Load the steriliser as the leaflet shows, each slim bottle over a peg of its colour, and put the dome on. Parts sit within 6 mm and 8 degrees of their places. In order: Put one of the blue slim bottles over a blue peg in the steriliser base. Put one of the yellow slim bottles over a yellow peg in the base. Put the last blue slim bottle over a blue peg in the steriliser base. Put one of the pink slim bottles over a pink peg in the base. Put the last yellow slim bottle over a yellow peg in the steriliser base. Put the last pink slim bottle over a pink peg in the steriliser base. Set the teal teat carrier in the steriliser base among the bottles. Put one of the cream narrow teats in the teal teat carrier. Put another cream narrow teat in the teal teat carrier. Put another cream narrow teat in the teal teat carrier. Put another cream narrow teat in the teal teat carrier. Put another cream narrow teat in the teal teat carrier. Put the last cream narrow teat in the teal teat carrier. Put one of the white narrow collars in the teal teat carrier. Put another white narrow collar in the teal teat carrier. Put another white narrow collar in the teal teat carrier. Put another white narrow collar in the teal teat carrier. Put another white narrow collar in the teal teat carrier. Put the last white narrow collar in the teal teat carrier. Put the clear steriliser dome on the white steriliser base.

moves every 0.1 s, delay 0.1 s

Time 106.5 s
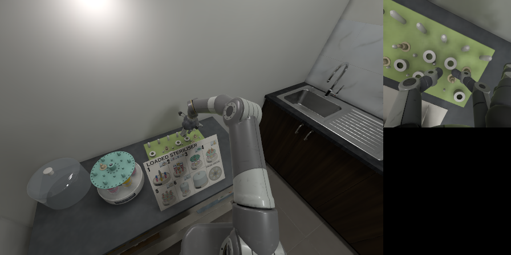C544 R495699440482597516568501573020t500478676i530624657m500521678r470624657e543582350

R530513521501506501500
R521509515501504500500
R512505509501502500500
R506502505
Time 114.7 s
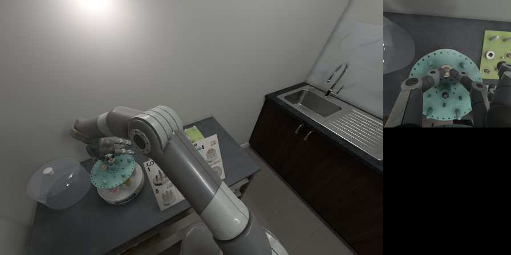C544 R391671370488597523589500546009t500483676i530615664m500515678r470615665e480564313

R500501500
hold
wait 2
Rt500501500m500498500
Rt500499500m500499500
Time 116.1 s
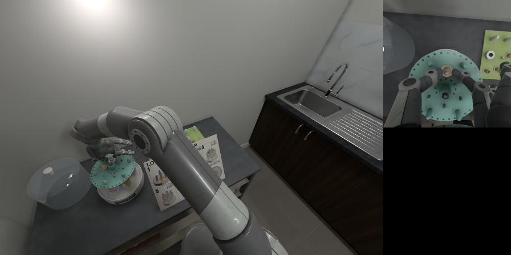C544 R391672370488597523589500546020t500478676i530621660m500521678r470618663e480564313

R500496500
R501490500r500505496
R503483503500498500500r500505496
R507477507500494500500
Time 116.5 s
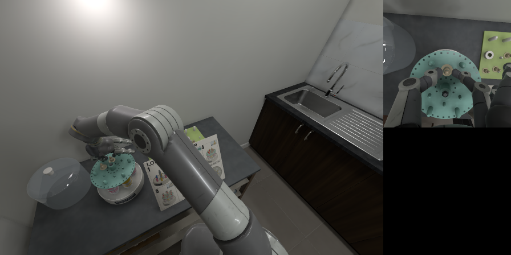C544 R391669370488597523588500547020t500478676i530624657m500521678r470622659e480563313

R511479513500489500500e518491510
R516489517500485500500r500502498
R518497519500483500500
R519501519500483500500
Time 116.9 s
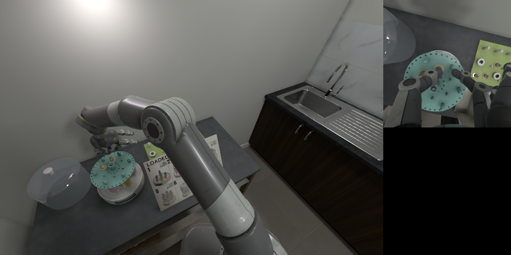C544 R396662376484596521578500563020t500478676i530624657m500521678r470623659e487560316

R520504517499483500500
R521506516499483500500
R522508516500482500500
R522510514500482500500
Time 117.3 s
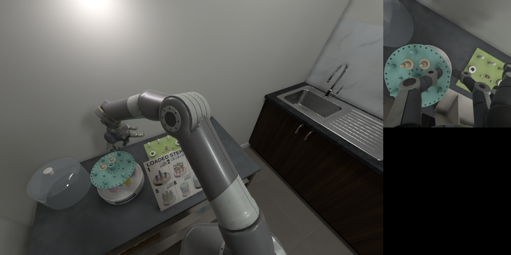C544 R405664384479597515558500581020t500478676i530624657m500521678r470623659e496560324

R523512512500483500500
R524514510500483500500
R525516509499483500500
R526519508499483500500
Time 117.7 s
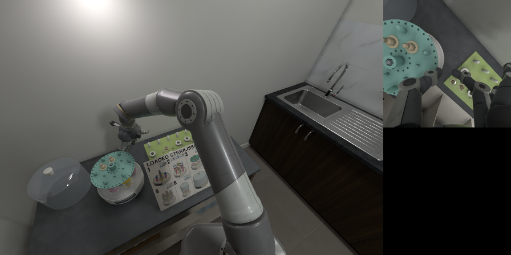C544 R416670389476597509534499594020t500478676i530624657m500521678r470623659e506562331

R526524506500483500500
R525530504500483500500e522517519
R525534502500483500500
R527537501500483500500
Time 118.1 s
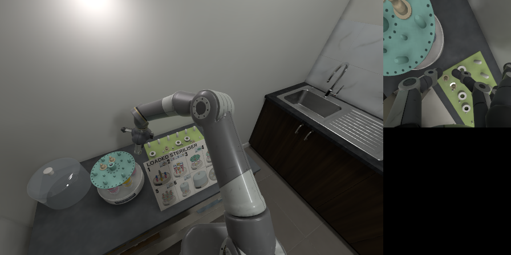C544 R427682391475597502507499600020t500478676i530624657m500521678r470623659e515567339

R526537499500483500500
R525535498499484500500
R522531497499486500500
R517525497500488500500
